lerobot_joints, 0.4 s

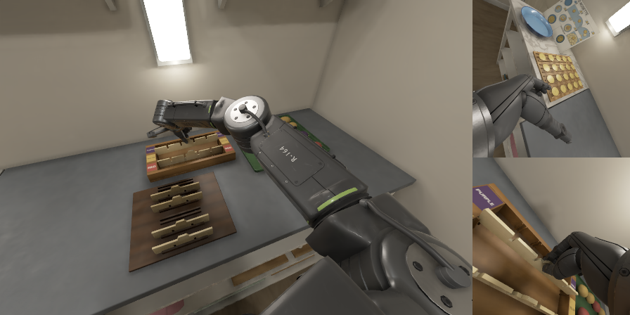R joints 96 12 -118 45 72 -62 56, 728 -188 927, -5 -26 -96, 96 -26 2, 1, tips 13 31 104, 20 43 106, 4 45 104, -9 36 47, -18 35 43. L joints 145 117 -116 87 100 -63 69, 422 606 1056, 69 -67 -25, -50 -71 50, 81, tips 13 10 103, 18 -89 104, 3 -90 105, -11 -90 102, -24 -88 86. Torso joints 682. Base. Head -33 42. Camera 124 -43 1359, 62 -40 -67, -54 -84 0
{"right_j1.pos": 96.0, "right_j2.pos": 11.6, "right_j3.pos": -117.9, "right_j4.pos": 45.4, "right_j5.pos": 71.9, "right_j6.pos": -61.9, "right_j7.pos": 55.6, "right_grip.pos": 1, "right_thumb_x.pos": 12.8, "right_thumb_y.pos": 31.2, "right_thumb_z.pos": 104.3, "right_index_x.pos": 19.7, "right_index_y.pos": 43.4, "right_index_z.pos": 105.9, "right_middle_x.pos": 4.5, "right_middle_y.pos": 45.3, "right_middle_z.pos": 104.4, "right_ring_x.pos": -8.6, "right_ring_y.pos": 36.3, "right_ring_z.pos": 47.1, "right_little_x.pos": -18.3, "right_little_y.pos": 35.2, "right_little_z.pos": 42.8, "left_j1.pos": 145.2, "left_j2.pos": 116.7, "left_j3.pos": -116.4, "left_j4.pos": 87.1, "left_j5.pos": 100.3, "left_j6.pos": -63.3, "left_j7.pos": 68.5, "left_grip.pos": 100, "left_thumb_x.pos": 12.7, "left_thumb_y.pos": 10.3, "left_thumb_z.pos": 103.3, "left_index_x.pos": 17.7, "left_index_y.pos": -89.1, "left_index_z.pos": 104.2, "left_middle_x.pos": 3.3, "left_middle_y.pos": -89.6, "left_middle_z.pos": 105.2, "left_ring_x.pos": -10.5, "left_ring_y.pos": -90.1, "left_ring_z.pos": 102.1, "left_little_x.pos": -23.7, "left_little_y.pos": -87.9, "left_little_z.pos": 85.7, "t1.pos": 681.7, "forward.pos": 0.0, "left.pos": 0.0, "turn_left.pos": 0.0, "pan.pos": -32.7, "tilt.pos": 41.9}

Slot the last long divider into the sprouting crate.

{"right_j1.pos": 95.1, "right_j2.pos": 12.0, "right_j3.pos": -118.0, "right_j4.pos": 46.0, "right_j5.pos": 71.1, "right_j6.pos": -60.8, "right_j7.pos": 57.0, "right_grip.pos": 1, "right_thumb_x.pos": 16.1, "right_thumb_y.pos": 44.4, "right_thumb_z.pos": 99.5, "right_index_x.pos": 19.0, "right_index_y.pos": 39.8, "right_index_z.pos": 103.7, "right_middle_x.pos": 4.3, "right_middle_y.pos": 41.1, "right_middle_z.pos": 102.3, "right_ring_x.pos": -8.7, "right_ring_y.pos": 36.5, "right_ring_z.pos": 47.0, "right_little_x.pos": -18.0, "right_little_y.pos": 35.2, "right_little_z.pos": 42.7, "left_j1.pos": 145.3, "left_j2.pos": 116.6, "left_j3.pos": -116.5, "left_j4.pos": 87.0, "left_j5.pos": 100.3, "left_j6.pos": -63.3, "left_j7.pos": 68.5, "left_grip.pos": 100, "left_thumb_x.pos": 12.7, "left_thumb_y.pos": 10.3, "left_thumb_z.pos": 103.3, "left_index_x.pos": 17.7, "left_index_y.pos": -89.1, "left_index_z.pos": 104.2, "left_middle_x.pos": 3.3, "left_middle_y.pos": -89.6, "left_middle_z.pos": 105.2, "left_ring_x.pos": -10.5, "left_ring_y.pos": -90.1, "left_ring_z.pos": 102.1, "left_little_x.pos": -23.7, "left_little_y.pos": -87.9, "left_little_z.pos": 85.7, "t1.pos": 681.7, "forward.pos": 0.0, "left.pos": 0.0, "turn_left.pos": 0.0, "pan.pos": -32.7, "tilt.pos": 41.9}
